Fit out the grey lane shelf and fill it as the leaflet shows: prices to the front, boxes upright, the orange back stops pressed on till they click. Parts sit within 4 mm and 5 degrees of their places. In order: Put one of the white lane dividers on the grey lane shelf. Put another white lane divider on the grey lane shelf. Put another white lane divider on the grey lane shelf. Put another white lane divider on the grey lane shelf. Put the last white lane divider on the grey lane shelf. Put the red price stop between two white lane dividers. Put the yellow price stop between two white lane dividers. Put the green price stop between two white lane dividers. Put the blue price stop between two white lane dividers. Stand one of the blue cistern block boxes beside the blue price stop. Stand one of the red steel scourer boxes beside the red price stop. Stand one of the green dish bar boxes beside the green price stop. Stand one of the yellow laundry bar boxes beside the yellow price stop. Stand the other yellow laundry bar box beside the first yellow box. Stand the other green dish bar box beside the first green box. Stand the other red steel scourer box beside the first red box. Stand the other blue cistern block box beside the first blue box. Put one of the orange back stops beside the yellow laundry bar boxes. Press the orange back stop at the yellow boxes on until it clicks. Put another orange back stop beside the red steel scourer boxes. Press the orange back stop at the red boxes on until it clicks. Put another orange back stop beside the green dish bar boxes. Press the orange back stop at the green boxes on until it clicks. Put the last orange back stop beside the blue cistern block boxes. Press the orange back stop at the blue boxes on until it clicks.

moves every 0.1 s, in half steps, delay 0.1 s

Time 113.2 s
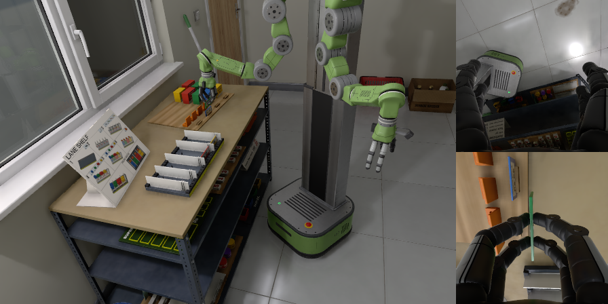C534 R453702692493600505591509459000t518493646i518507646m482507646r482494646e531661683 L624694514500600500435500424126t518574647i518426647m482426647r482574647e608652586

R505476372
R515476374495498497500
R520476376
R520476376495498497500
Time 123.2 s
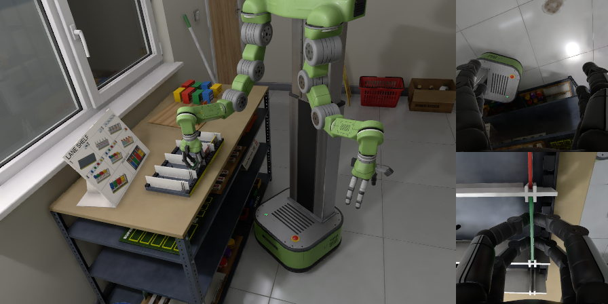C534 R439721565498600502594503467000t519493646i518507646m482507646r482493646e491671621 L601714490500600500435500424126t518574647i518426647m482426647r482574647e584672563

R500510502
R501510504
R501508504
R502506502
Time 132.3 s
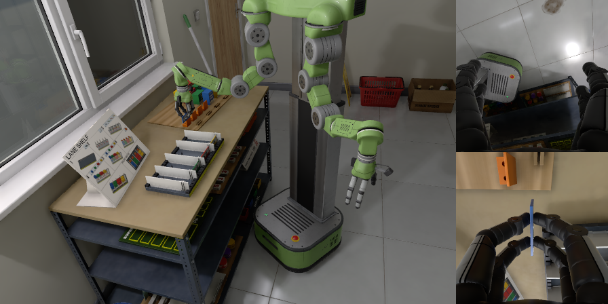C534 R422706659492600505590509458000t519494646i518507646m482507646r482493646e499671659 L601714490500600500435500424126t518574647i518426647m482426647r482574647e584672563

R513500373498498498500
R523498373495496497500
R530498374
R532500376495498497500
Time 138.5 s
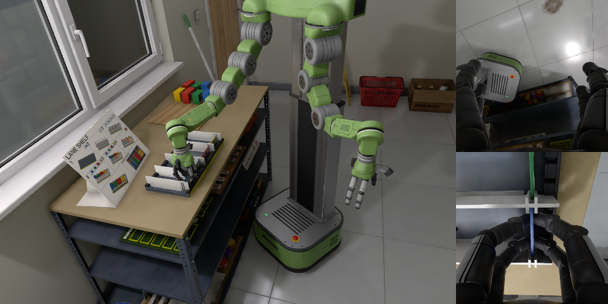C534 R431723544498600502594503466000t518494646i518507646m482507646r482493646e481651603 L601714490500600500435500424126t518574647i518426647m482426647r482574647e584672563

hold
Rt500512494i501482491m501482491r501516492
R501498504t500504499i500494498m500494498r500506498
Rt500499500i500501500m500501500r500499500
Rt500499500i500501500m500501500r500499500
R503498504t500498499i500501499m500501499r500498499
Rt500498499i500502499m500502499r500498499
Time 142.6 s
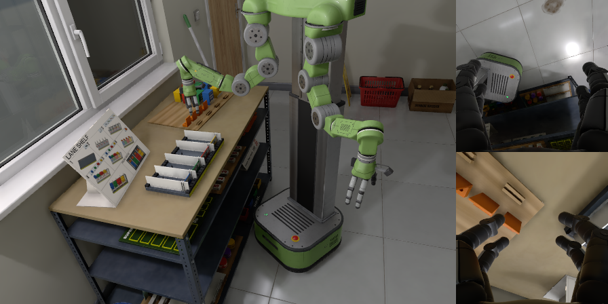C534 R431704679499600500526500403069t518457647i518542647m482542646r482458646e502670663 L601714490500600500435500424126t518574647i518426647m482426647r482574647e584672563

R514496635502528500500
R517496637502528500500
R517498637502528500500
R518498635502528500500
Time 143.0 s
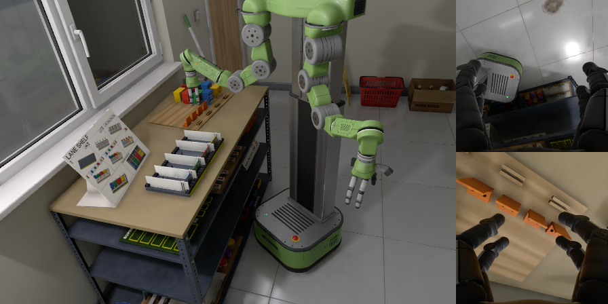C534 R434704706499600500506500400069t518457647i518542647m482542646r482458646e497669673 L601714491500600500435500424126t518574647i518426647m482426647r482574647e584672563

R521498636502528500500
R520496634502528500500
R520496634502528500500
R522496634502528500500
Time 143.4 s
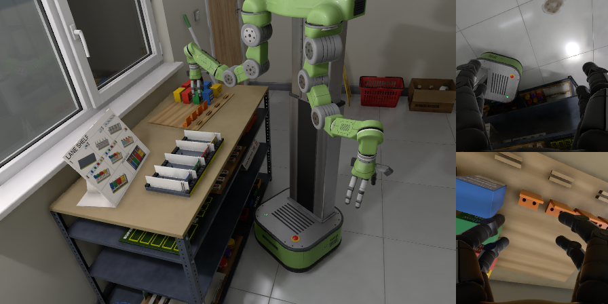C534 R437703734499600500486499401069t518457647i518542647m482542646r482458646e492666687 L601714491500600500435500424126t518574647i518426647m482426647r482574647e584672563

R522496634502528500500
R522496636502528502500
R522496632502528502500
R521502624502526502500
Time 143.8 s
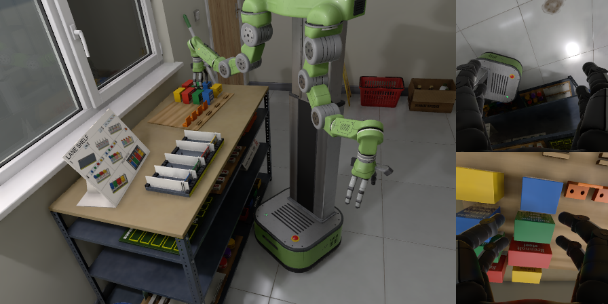C534 R440703762500600499467499406069t518457647i518542647m482542646r482458646e487659704 L601714491500600500435500424126t518574647i518426647m482426647r482574647e584672563

R518508607504522501500
R513516575504516501500
R509520543504510501500
R505514518
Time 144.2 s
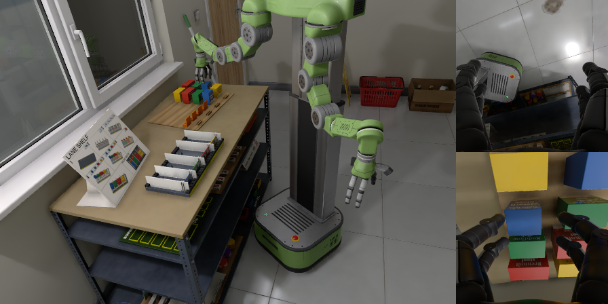C534 R443705783500600499453499412069t518457647i518542647m482542646r482458646e485647719 L601714491500600500435500424126t518574647i518426647m482426647r482574647e584672563

Re501470504
hold
Re498468502
R502500500500500500500
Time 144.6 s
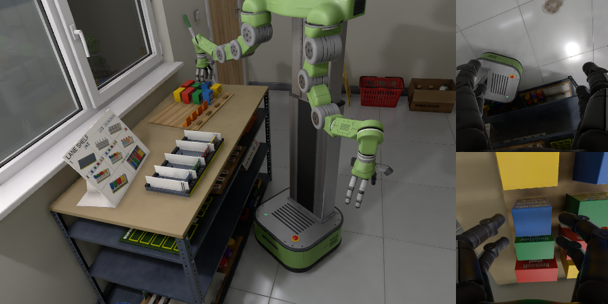C534 R444707786500600500451500413069t518457647i518542647m482542646r482458646e485645720 L601714491500600500435500424126t518574647i518426647m482426647r482574647e584672563

hold
R502500498500498500500
R503500495500494500500
R503506495500494500500
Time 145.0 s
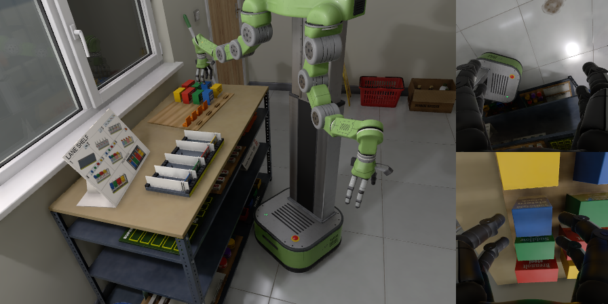C534 R444707786500600500452500412069t518457647i518542647m482542646r482458646e485645720 L601714491500600500435500424126t518574647i518426647m482426647r482574647e584672563

R503516495500496500500
R504524497500496500500
R502526500
R502520500t500506500i500494500m500494500r500506500
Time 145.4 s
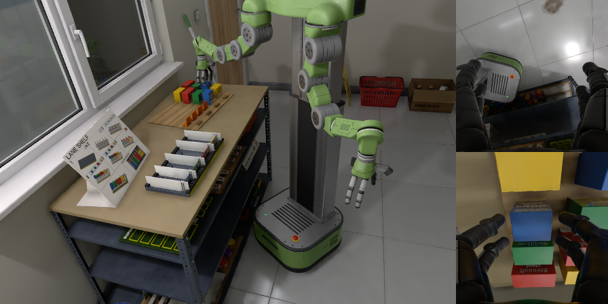C534 R444711785500600500455500411069t518457647i518542647m482542646r482458646e486646720 L601714491500600500435500424126t518574647i518426647m482426647r482574647e584672563

R502512498t500511500i500489500m500489500r500511500
Rt500512500i500488500m500488500r500512500
Rt500505499i500493499m500493499r500507499
Rt500509498i500486497m500486497r500514497
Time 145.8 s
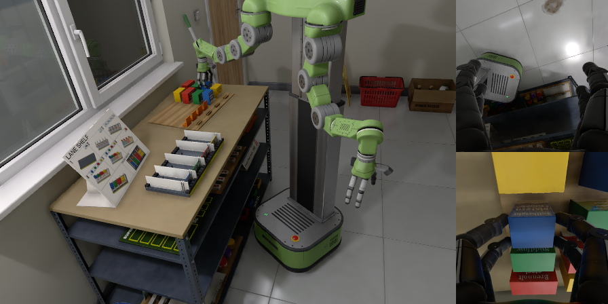C534 R444714785500600500455500410055t518465647i518536647m482536647r482465647e485647720 L601714491500600500435500424126t518574647i518426647m482426647r482574647e584672563

Rt500515496i500477494m500477494r500523494
Rt500516496i500476494m500476494r500524494
Ri500477494
hold
R501496496
hold
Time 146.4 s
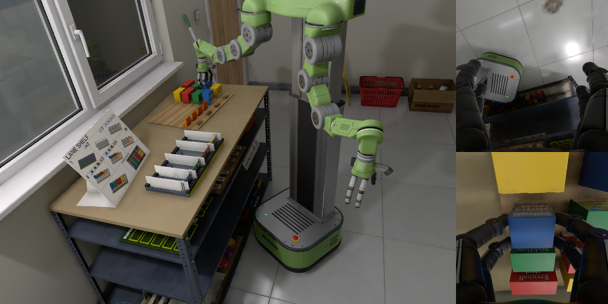C534 R444714785500600500455500411052t518466646i518534646m482534646r482466646e486647720 L601714491500600500435500424126t518574647i518426647m482426647r482574647e584672563

hold
hold
R502476498
R502452498
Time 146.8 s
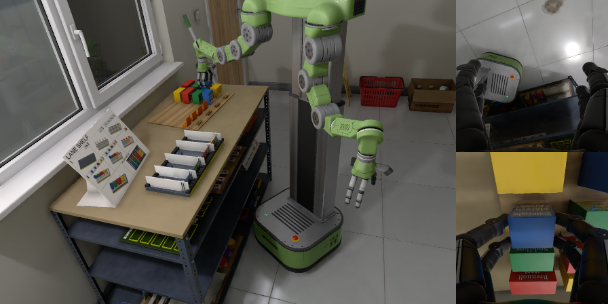C534 R444714785500600500455500411052t518466646i518534646m482534646r482466646e486647720 L601714491500600500435500424126t518574647i518426647m482426647r482574647e584672563

R501420494
R496402484
R478408451
R459430415
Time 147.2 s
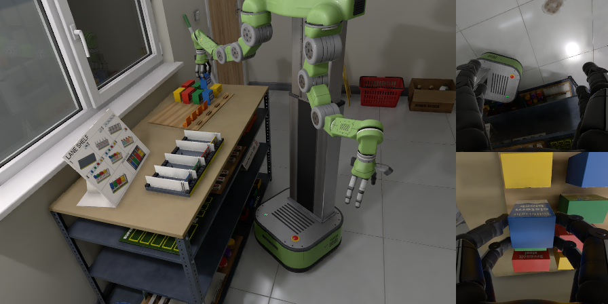C534 R443697783499600501455501411052t518466646i518534646m482534646r482466646e486646719 L601714491500600500435500424126t518574647i518426647m482426647r482574647e584672563

R445460389498498498500
R439480380
R439496376498498498500
R439498378
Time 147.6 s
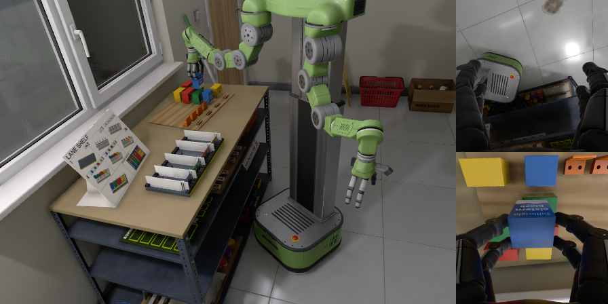C534 R432690760500600501456501410052t518466646i518534646m482534646r482466646e482651708 L601714491500600500435500424126t518574647i518426647m482426647r482574647e584672563

R443498379498498498500
R447498376
R449498374498498500500
R450498372498498500500
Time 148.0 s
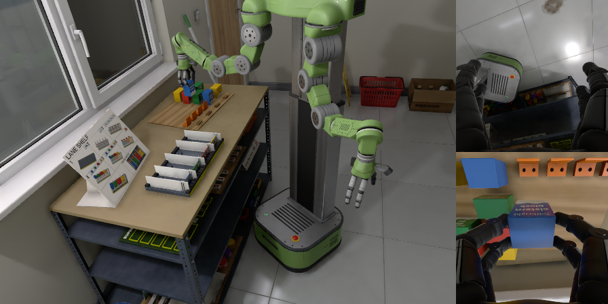C534 R420690735500600501457501410052t518466646i518534646m482534646r482466646e479654694 L601714491500600500435500424126t518574647i518426647m482426647r482574647e584672563

R452500372
R457500373498498498500
R459498373498496500500
R463498372
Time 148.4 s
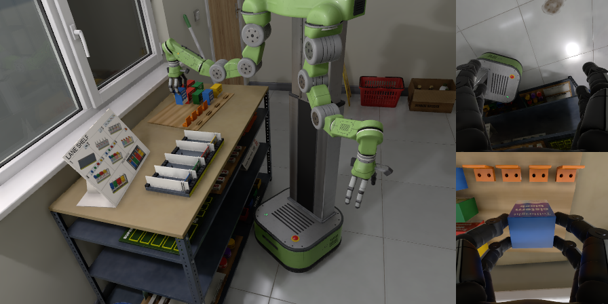C534 R411690709501600501458501409052t518466646i518534646m482534646r482466646e476655681 L601714491500600500435500424126t518574647i518426647m482426647r482574647e584672563

R467498372498498500500
R470498369
R474498368498498500500
R478498368
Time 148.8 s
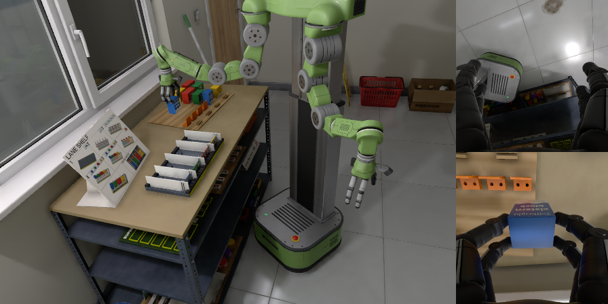C534 R404690682501600501459501409052t518466646i518534646m482534646r482466646e474655669 L601714491500600500435500424126t518574647i518426647m482426647r482574647e584672563

R484496367498498500500
R488496368498498500500
R494498367
R500498366498498500500
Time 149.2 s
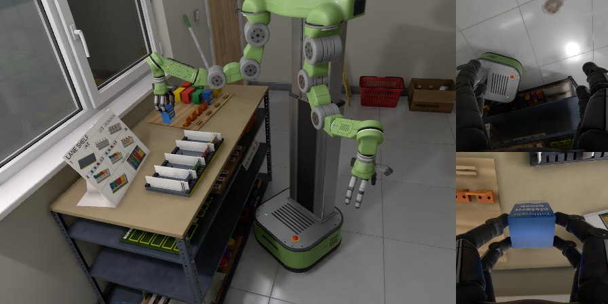C534 R400690654501600501461501408052t518466646i518534646m482534646r482466646e472654658 L601714491500600500435500424126t518574647i518426647m482426647r482574647e584672563

R506496368
R513498369498498500500
R519498370498496500500
R525498371
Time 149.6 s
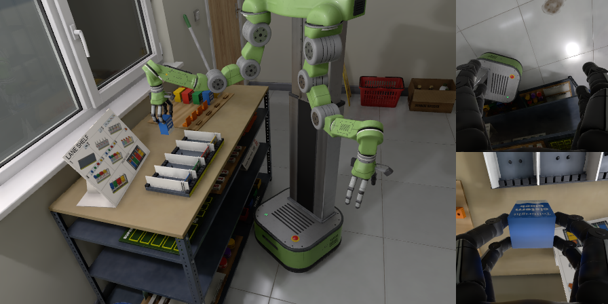C534 R402690626501600501462501408052t518466646i518534646m482534646r482466646e471654646 L601714490500600500435500424126t518574647i518426647m482426647r482574647e584672563

R531496372
R536496373498498500500
R540496373
R540498375
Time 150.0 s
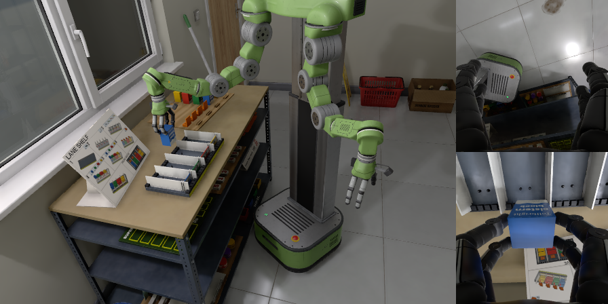C534 R408690599501600500464501407052t518466646i518534646m482534646r482466646e472654633 L601714490500600500435500424126t518574647i518426647m482426647r482574647e584672563

R540498375498498500500
R538498375
R540498375498498500500
R538500377
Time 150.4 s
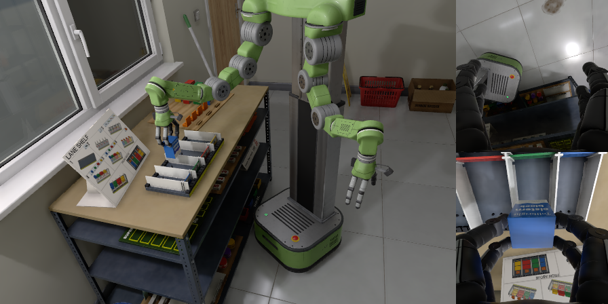C534 R416690572501600501464501407052t518466646i518534646m482534646r482466646e473653619 L601714490500600500435500424126t518574647i518426647m482426647r482574647e584672563

R535508385498498502500
R530516402
R521526436
R510528470
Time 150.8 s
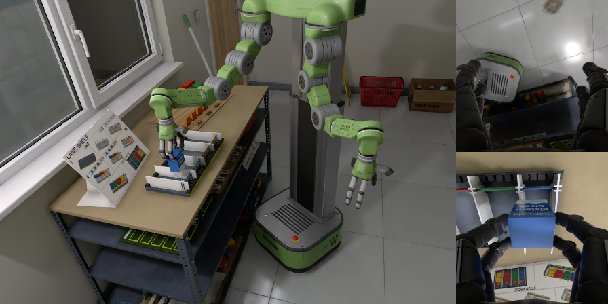C534 R424693549501600501465501406052t518466646i518534646m482534646r482466646e474647605 L601714490500600500435500424126t518574647i518426647m482426647r482574647e584672563

R503520493
hold
hold
hold
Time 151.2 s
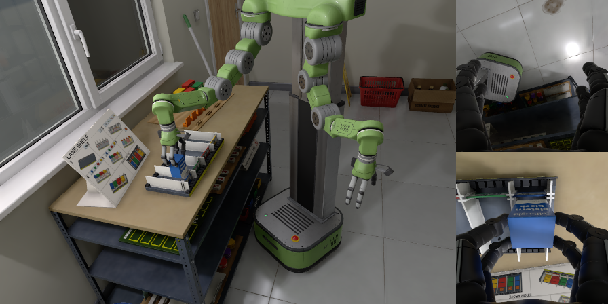C534 R424697546500600500465500406052t518466646i518534646m482534646r482466646e475646603 L601714490500600500435500424126t518574647i518426647m482426647r482574647e584672563

Re498474500
hold
R501498506
R499500508
hold
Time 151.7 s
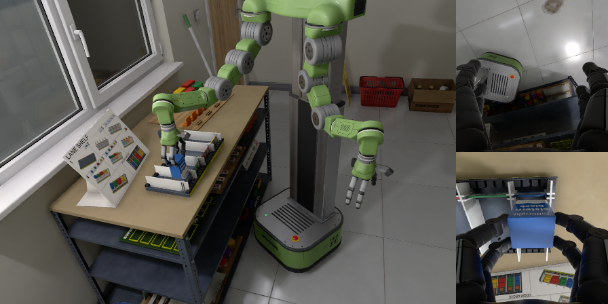C534 R424697547500600500465500406052t518466646i518534646m482534646r482466646e475646603 L601714490500600500435500424126t518574647i518426647m482426647r482574647e584672563

hold
hold
R501510504500498500500
R501524506
R501540506
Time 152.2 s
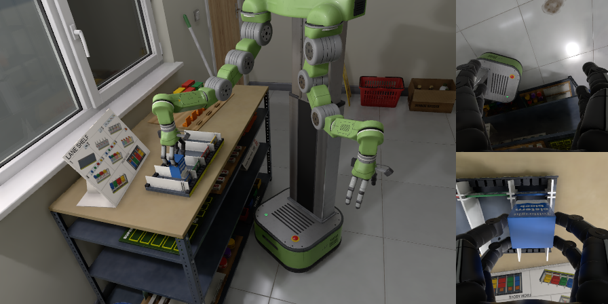C534 R424698547500600500466500406052t518466646i518534646m482534646r482466646e475647604 L601714490500600500435500424126t518574647i518426647m482426647r482574647e584672563

R501548506
R501544504
R501534504500500502500
R501524504
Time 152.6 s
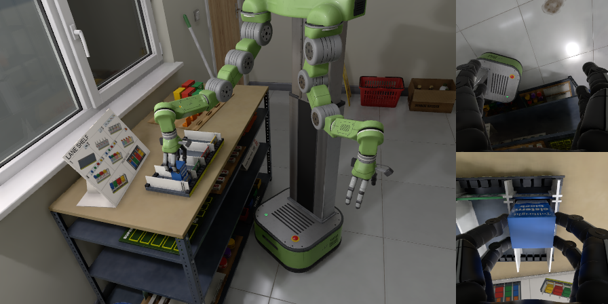C534 R424707547500600500466501406052t518466646i518534646m482534646r482466646e476648604 L601714490500600500435500424126t518574647i518426647m482426647r482574647e584672563

R503516504
hold
R501502504
hold
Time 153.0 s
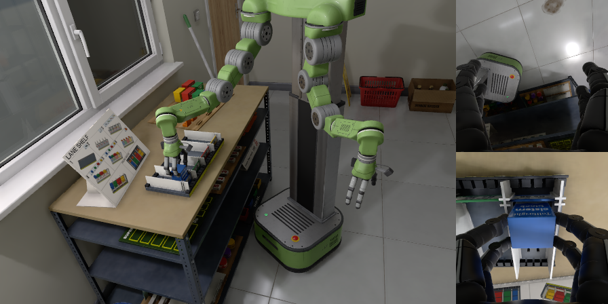C534 R424711547500600501466501406052t518466646i518534646m482534646r482466646e476649604 L601714490500600500435500424126t518574647i518426647m482426647r482574647e584672563

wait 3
Rt500508499i500488498m500488498r500512498
R503498504t500501500i500499500m500499500r500501500
Rt500499500i500501500m500501500r500499500
Rt500498500i500501500m500501500r500499500
R500498502t500498500i500502500m500502500r500498500
Rt500498500i500502500m500502500r500498500
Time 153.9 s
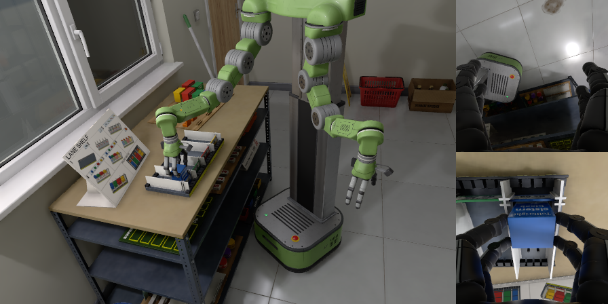C534 R424711548500600501466500406057t518464647i518536646m482536646r482464646e476649605 L601714490500600500435500424126t518574647i518426647m482426647r482574647e584672563

Rr500498500
R503494504
R501476506
R502458514t500497500i500503500m500503500r500497500
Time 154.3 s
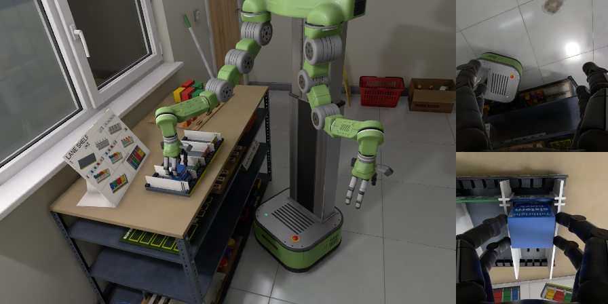C534 R424711547500600501466501406060t518462647i518538646m482538646r482462646e476649604 L601714490500600500435500424126t518574647i518426647m482426647r482574647e584672563

R503442544500502500500t500492500i500508500m500508500r500492500
R506442580502504500500t500487500i500513500m500514500r500487500
R507458612502506502500t500483500i500517500m500517500r500483500
R507478630502506502500t500485500i500516500m500516500r500484500
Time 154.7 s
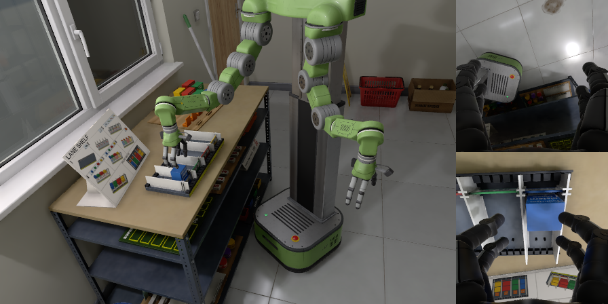C534 R424701555499600500465500406074t518455647i518545646m482545647r482455647e477655609 L601714490500600500435500424126t518574647i518426647m482426647r482574647e584672563

R509494638504506499500
R509500640504506499500
R509504640504508499500
R509504640504508501500
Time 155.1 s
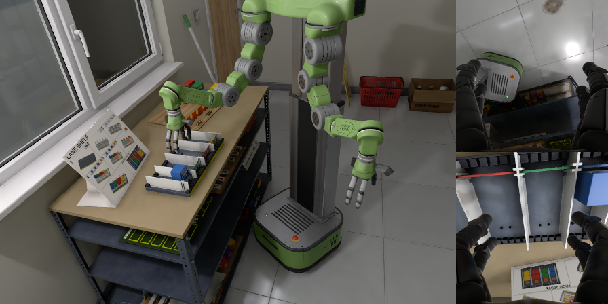C534 R425698583497600501461500408104t518440647i518560647m482560647r482440647e483664626 L601714490500600500435500424126t518574647i518426647m482426647r482574647e584672563

R509502640506508501500
R509502640506506501500
R509504640504506499500
R509504640504508499500
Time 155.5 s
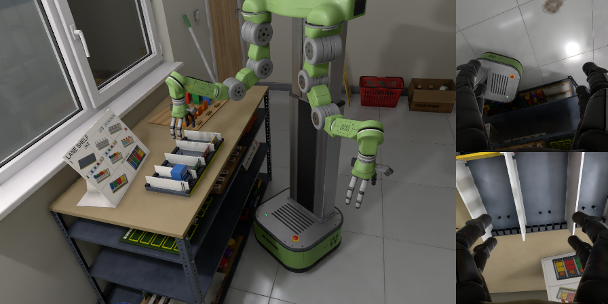C534 R427698611496600503456500410104t518440647i518560647m482560647r482440647e493665642 L601714490500600500435500424126t518574647i518426647m482426647r482574647e584672563

R509502640504508501500
R509502638504506501500
R509504640504506501500
R509504640504508501500
